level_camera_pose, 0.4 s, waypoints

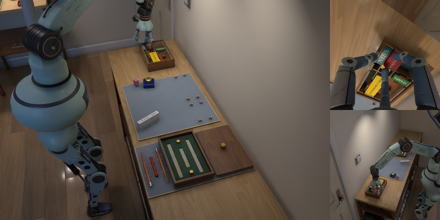R -148 874 1548, -9 100 1, 96 9 27, 39, tips 0 -27 146, 24 14 147, -24 14 147. Base. Camera 952, -2 67 74, 100 3 0
R463719637491600501596509527039t500500500i500500500m500500500 B500500500

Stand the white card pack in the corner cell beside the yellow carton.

R463718635491600501596509526040
